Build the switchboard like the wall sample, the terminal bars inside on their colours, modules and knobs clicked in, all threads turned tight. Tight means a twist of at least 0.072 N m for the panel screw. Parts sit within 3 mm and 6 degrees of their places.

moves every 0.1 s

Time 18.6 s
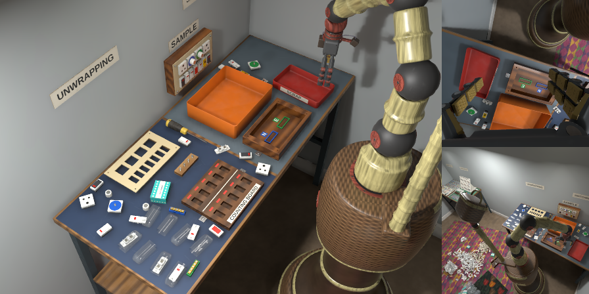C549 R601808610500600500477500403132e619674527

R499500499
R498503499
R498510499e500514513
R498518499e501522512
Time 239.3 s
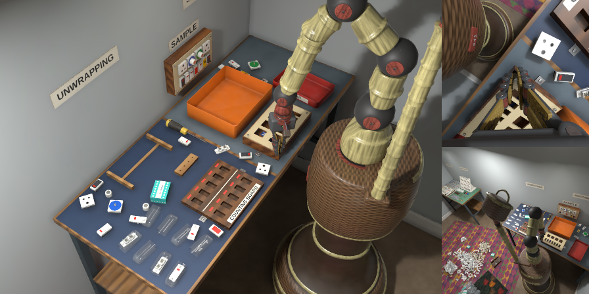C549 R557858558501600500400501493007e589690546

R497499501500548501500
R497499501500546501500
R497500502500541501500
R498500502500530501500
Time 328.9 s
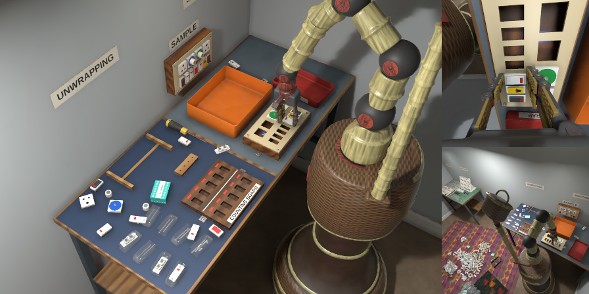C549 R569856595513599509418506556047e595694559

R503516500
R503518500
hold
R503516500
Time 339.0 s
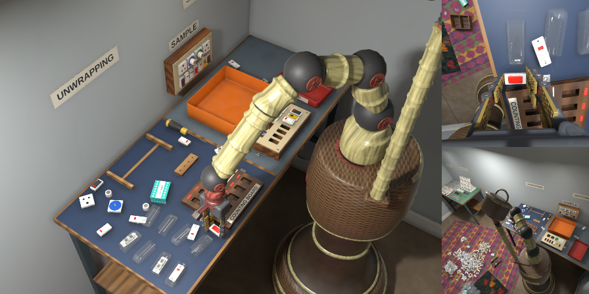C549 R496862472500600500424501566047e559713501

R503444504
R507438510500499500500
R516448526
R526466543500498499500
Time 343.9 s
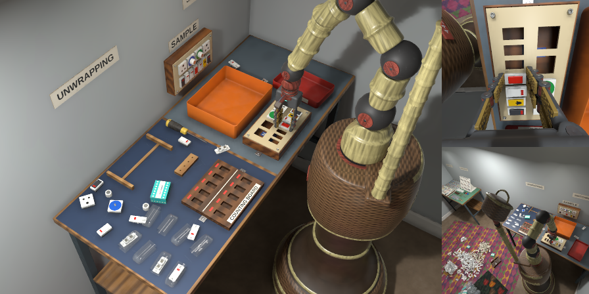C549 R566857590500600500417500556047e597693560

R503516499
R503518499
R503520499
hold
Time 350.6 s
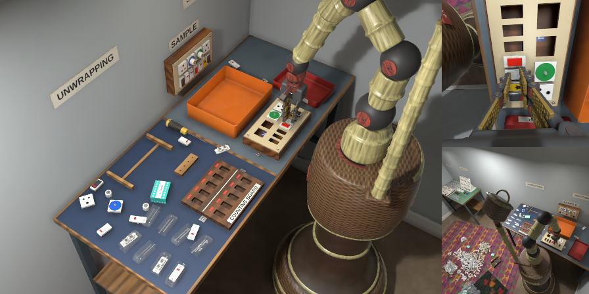C549 R571854597500600500417500556020e601692562

R499492497
R500491498
R502494499500500501500
hold
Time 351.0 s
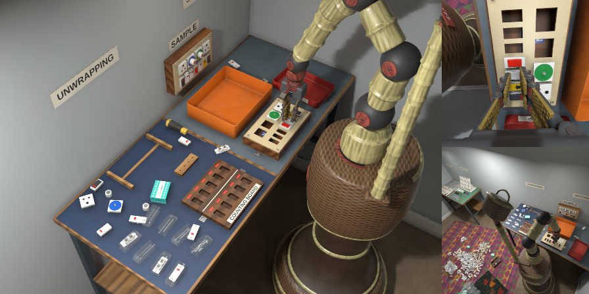C549 R570852597500600500417500556020e602691560

hold
hold
hold
R499482498500499500513
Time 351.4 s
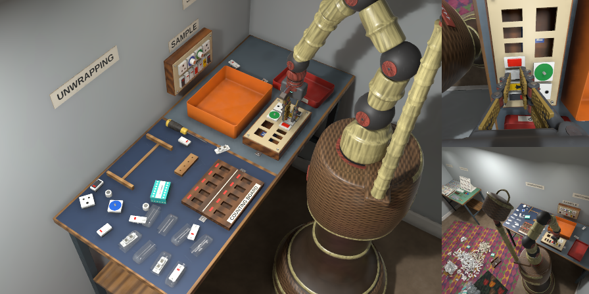C549 R570852597500600499417500556020e602691560

R495467495500497500500
R478467484500492501500
R461482471500487500500
R448494462500484500500
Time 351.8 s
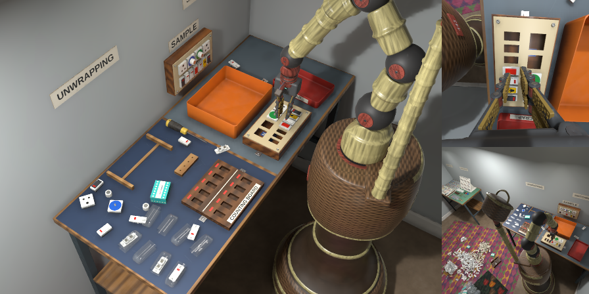C549 R560842589500600500411500545025e605686552

R444499461499483500500
R444500460499483500500
R446500460499482501500
R446500460499482501500
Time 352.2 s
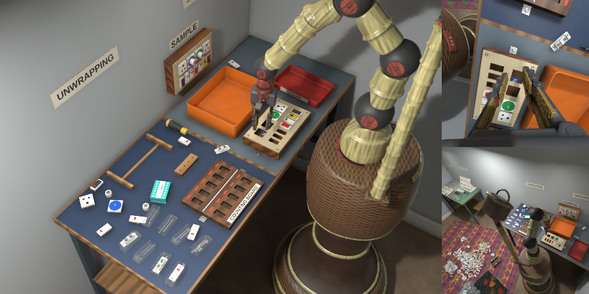C549 R538842574501600500403501523033e594688548

R446500460498483501500
R445500460499483501500
R445501461499483502500
R446501461499482501500
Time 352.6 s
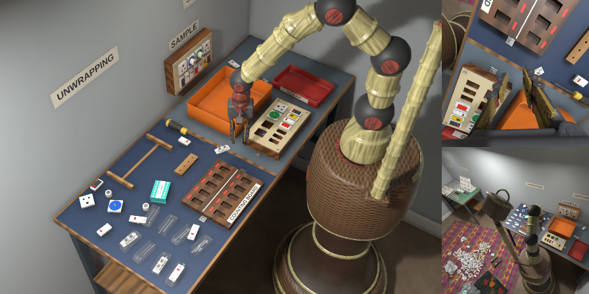C549 R516843558501600500400501500033e582692544

R445500461498483501500
R445500461499483501500
R445500461499483501500
R446500461499482501500
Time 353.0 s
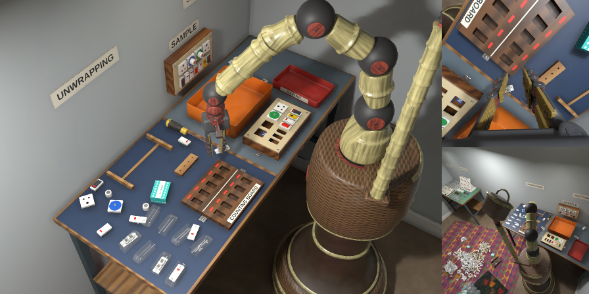C549 R494843543501600500403501476033e568698538

R446500461499482501500
R446500461499483501500
R446500461499483501500
R445500462499483501500
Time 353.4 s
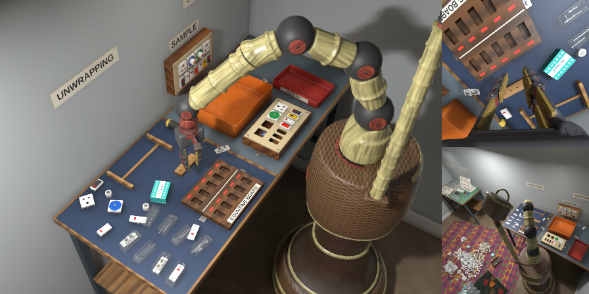C549 R472844527502600500411501454033e554707530

R446501462499483501500
R446500462499483502500
R447500462499483502500
R447500462499482501500
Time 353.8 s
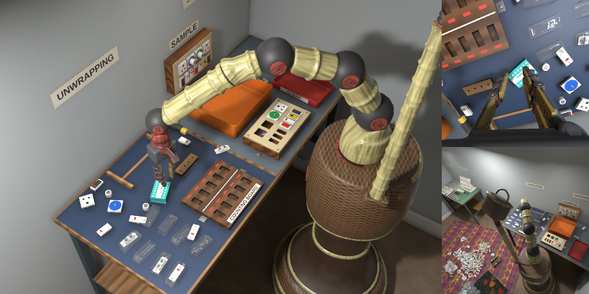C549 R450845511501600500425501434033e541719523

R448503462499482501500
R455517468499483501500
R466533475499485501500
R482542487500489501500
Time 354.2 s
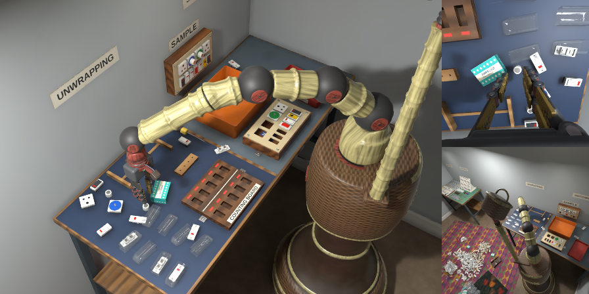C549 R433854499502600500441501419033e528738516

R494537496500493502500
R501521501
R502507501
hold
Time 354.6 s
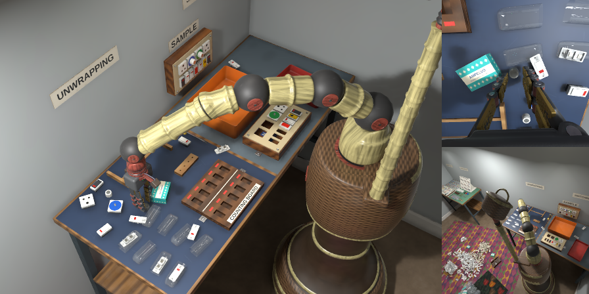C549 R432862499501600500445500417033e526745515

hold
hold
hold
hold
R502497503
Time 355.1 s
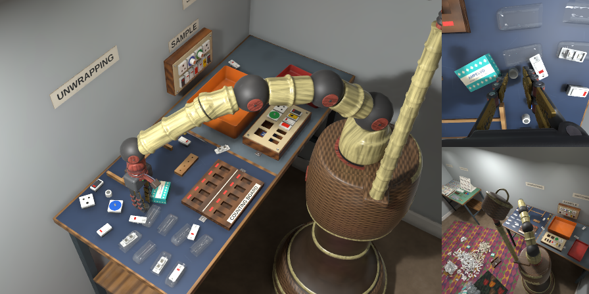C549 R432862498501600500445500417033e526745515

hold
hold
hold
R503504500500500500497
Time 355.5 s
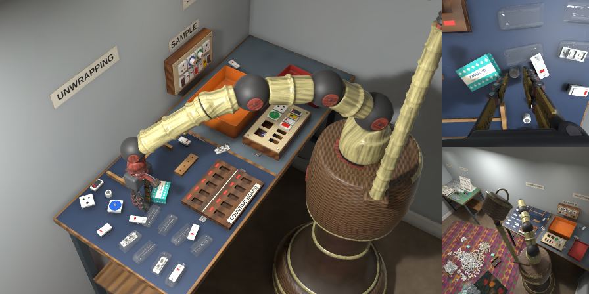C549 R432862499500600500445500417033e526745515

R504510500
R504513500
R502509500
R501504500
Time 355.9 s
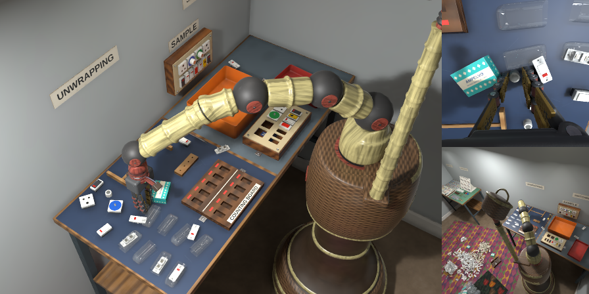C549 R433867499501600500445500417030e525748515

R502500501
hold
hold
hold
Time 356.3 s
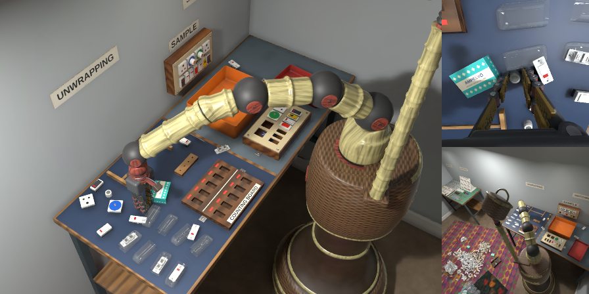C549 R433867499501600500445500417030e525748515

R501498500500500500470
hold
hold
hold
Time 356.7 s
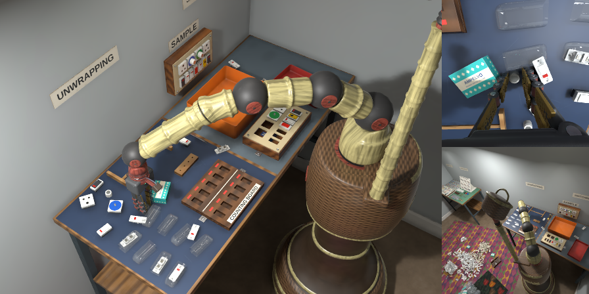C549 R433867499501600500445500417029e525748514

hold
hold
hold
hold
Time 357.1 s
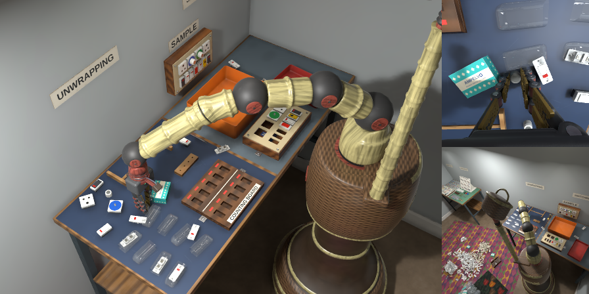C549 R433867499501600500445500417023e525748514

hold
hold
R501488501
R501472501
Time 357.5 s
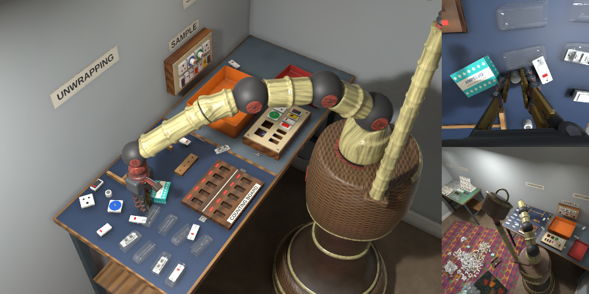C549 R433865499501600500445500417022e525748514

R502453502500504501500
R506441504500509500500
R516442512500514500500
R530456525500516499500
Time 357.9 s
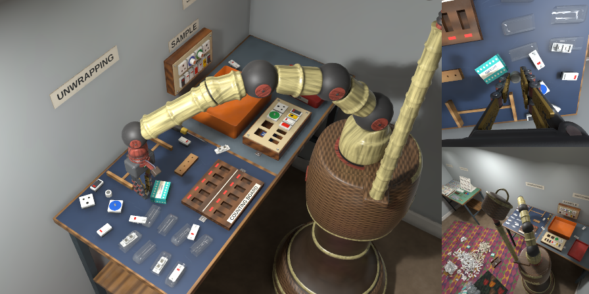C549 R436844502499600500434499425022e531733516

R543475537500517499500
R549488543500518499500
R551496544500518499500
R552499544500517499500
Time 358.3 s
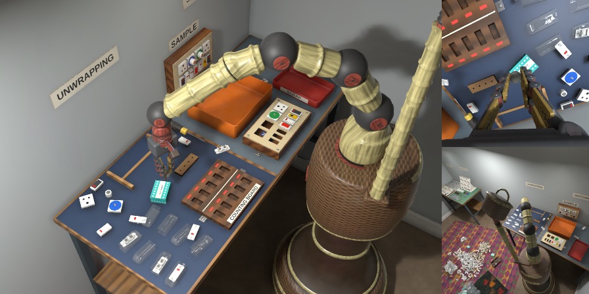C549 R455840518499600499418499443022e543716525

R552499544500517499500
R552499544500517499500
R552499544501517499500
R552499544501517499500
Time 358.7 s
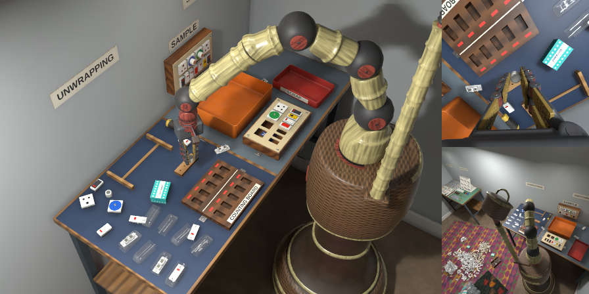C549 R476841536499600499407499464022e556705533

R552499544501517499500
R552499545500517499500
R551499545500517499500
R551499545500518499500
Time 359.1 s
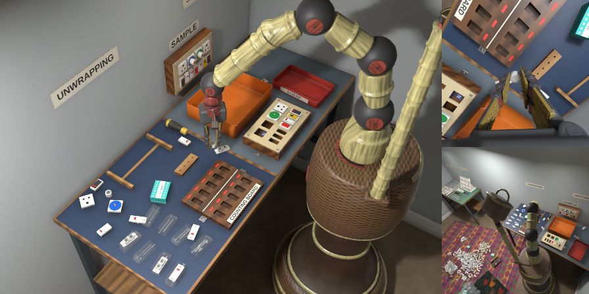C549 R496841553499600499401499487022e568698541

R552499544501518499500
R552499544501517499500
R552499544501517499500
R551499545501517499500
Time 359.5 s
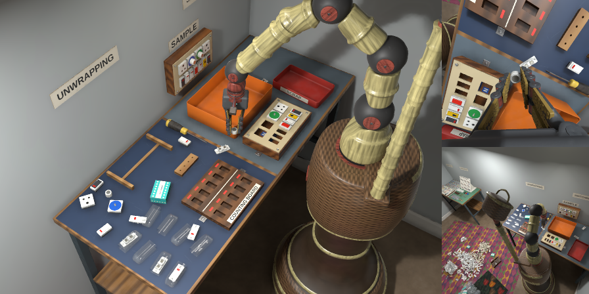C549 R516841571499600499401500512022e580693548

R552499545501517499500
R552499545501517499500
R552499545501517499500
R551499544501517499500
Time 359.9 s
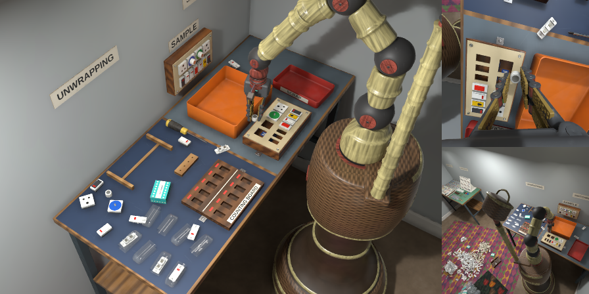C549 R537841589499600499406500535022e591690554

R551501544501517499500
R551504543501517499500
R542512536501514499500
R527522524501509499500
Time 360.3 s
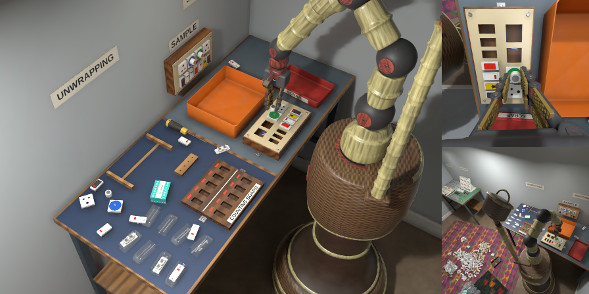C549 R555844604499600499416500554022e598690561

R513523511501504499500
R504514504
hold
R500498499501500500500
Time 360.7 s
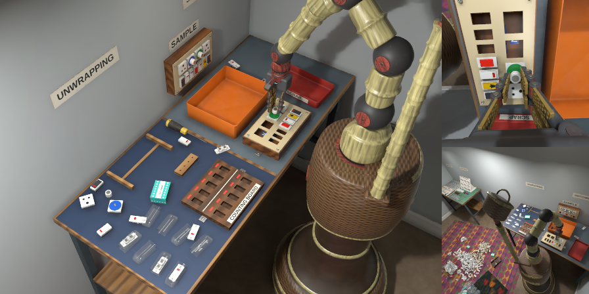C549 R557850606500600499417500556022e596693565

hold
hold
hold
hold
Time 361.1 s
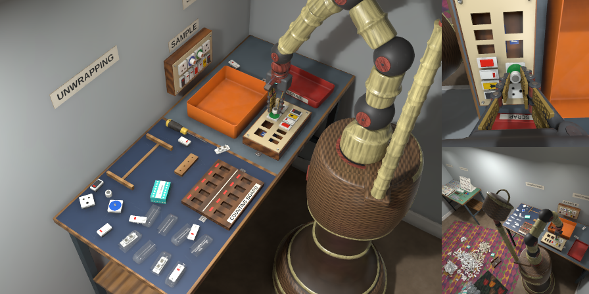C549 R556850606500600500417500556022e596693565

hold
R500499498
hold
hold
hold
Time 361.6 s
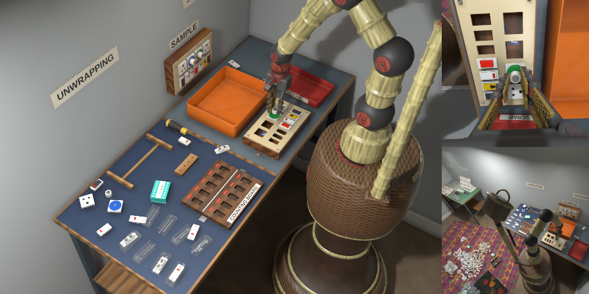C549 R556850606500600500417500556022e595693565

R500501499
R500503499
R500504499
R501503499
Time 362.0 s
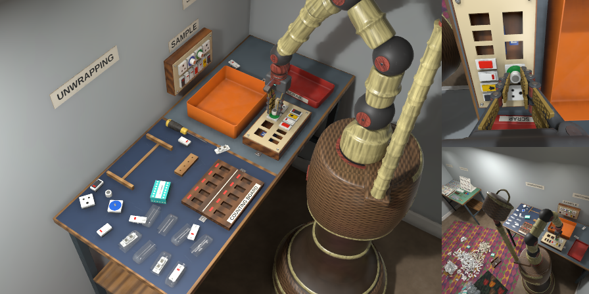C549 R556852606500600500417500556022e594693566

R501503499
R501503499
hold
hold
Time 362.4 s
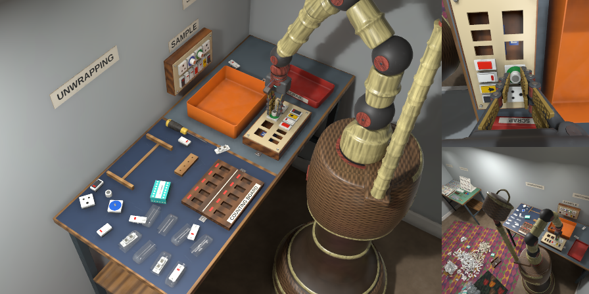C549 R556853606500600500417500556022e594694567

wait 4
R501499499
hold
hold
hold
R501501499
R501504499
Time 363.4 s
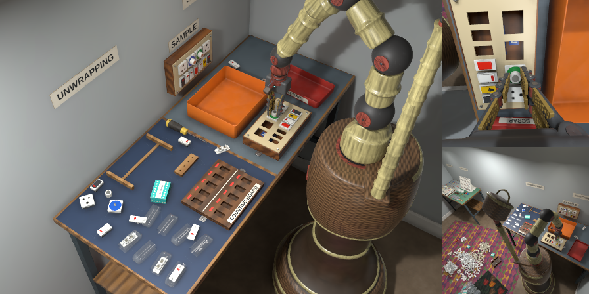C549 R556854606500600500417500556022e594694567

R502506499
R502506499
R502506499
hold
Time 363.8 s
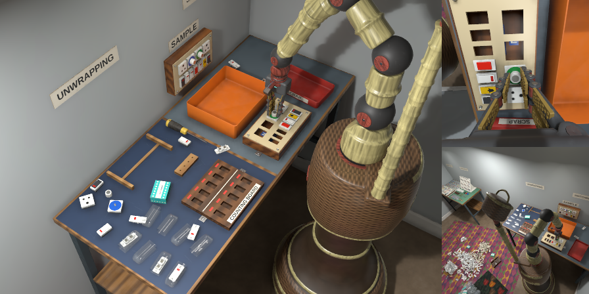C549 R556854606500600500417500556022e593695567

R502502499
R501498499
R501497499
hold
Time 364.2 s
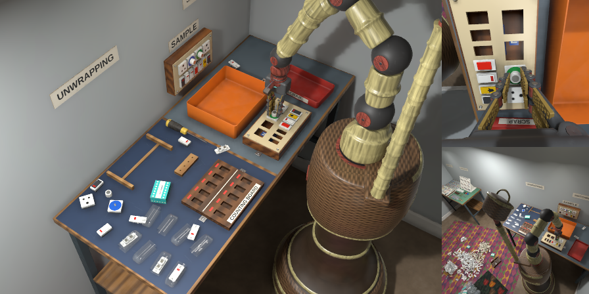C549 R556854606500600500417500556022e593695567

hold
R502497499500500500510
hold
hold
hold
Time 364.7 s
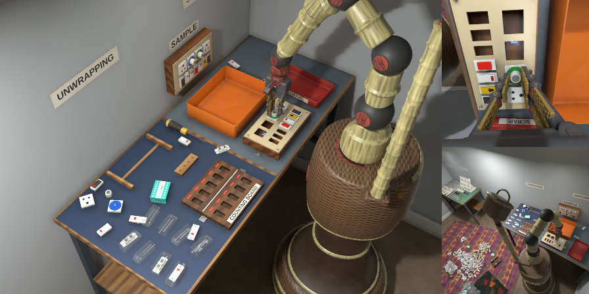C549 R556854606500600500417500556027e594695567

hold
hold
R500492499
R500480499
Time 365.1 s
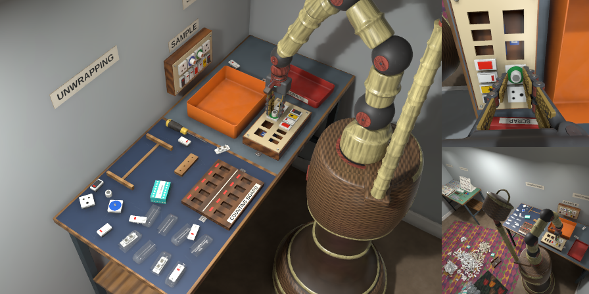C549 R556853605500600499417500556032e594694566

R500468499
R501463499
R501470499
R501484499
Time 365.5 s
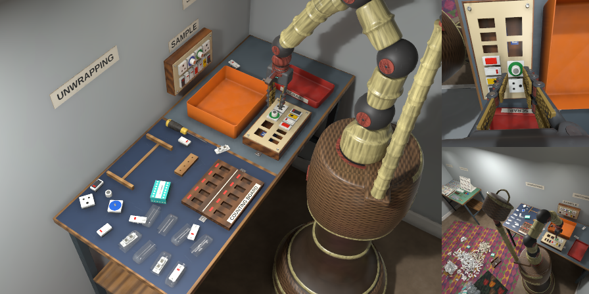C549 R556840605500600500417500556032e600688560

hold
R500499500
hold
hold
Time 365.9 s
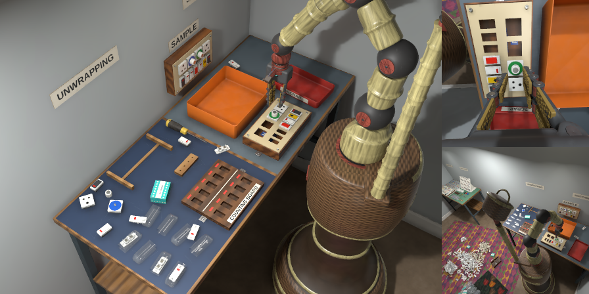C549 R556840606500600500417500556032e601688559

B502505500
B505515500
B509527500
B513537500
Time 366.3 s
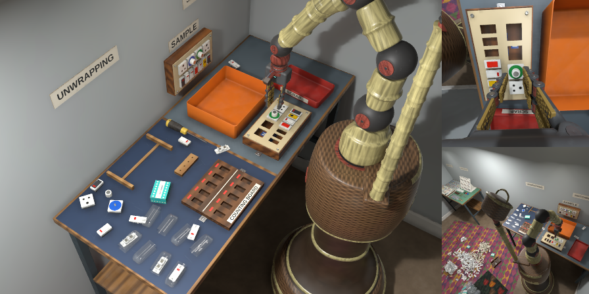C549 R554840602500600499417500556032e598688555

B517547500
B520555500
B521561500
B523565500
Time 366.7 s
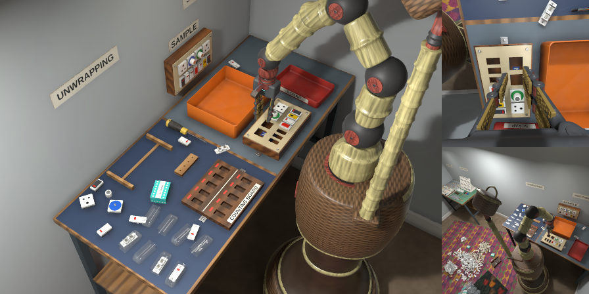C549 R541840582500600500417500556032e586688536

B524568500
B524570501
B523568500
B522563500
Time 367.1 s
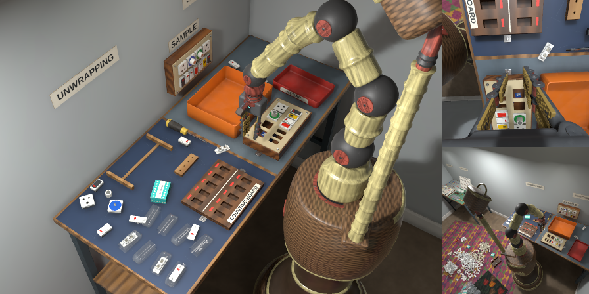C549 R526839558500600500417500556032e570687510

B520557500
B517549500
B514540500
B511529500
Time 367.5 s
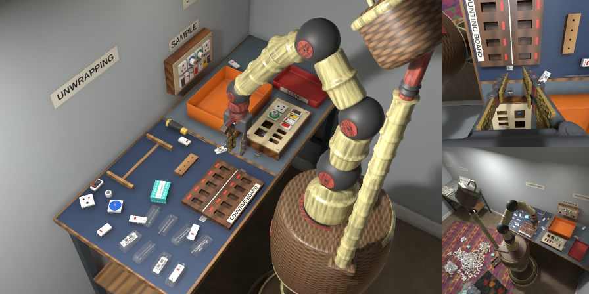C549 R515839540500600500417500556032e558688492

B507518500
hold
hold
hold
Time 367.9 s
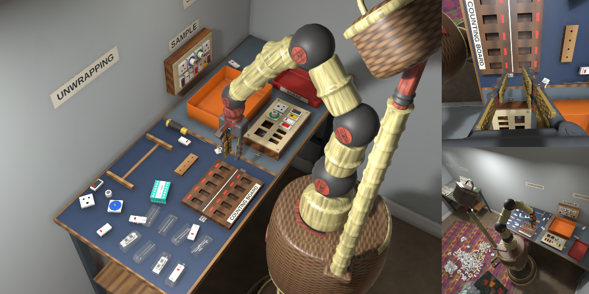C549 R512839536500600500417500556032e555688488

hold
hold
R497483498500498500523
R492469498500494500500
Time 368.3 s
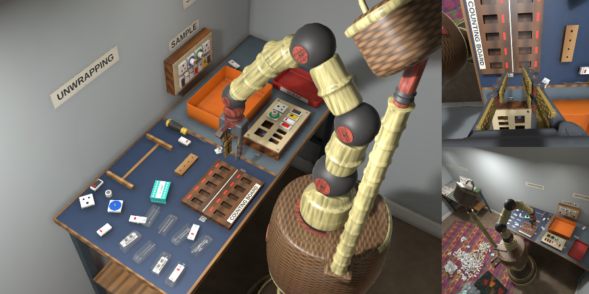C549 R512838535500600499417500555032e556687487

R471471494501484500500
R450489487501473499500
R433502485502467498500
R430507484501465499500
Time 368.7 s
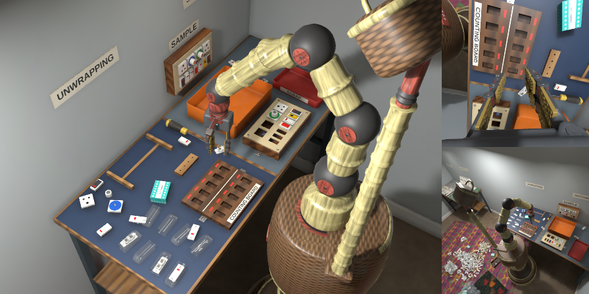C549 R496830532501600502404500527047e551686485

R431508483501464500500
R433507483501464501500
R433507483501465501500
R433508484501465502500
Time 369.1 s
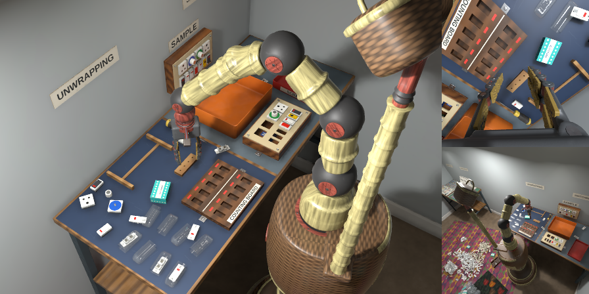C549 R469833526500600503402501478055e535693486

R432508484501464502500
R432508484501464502500
R431508484501464502500
R432508484501465502500
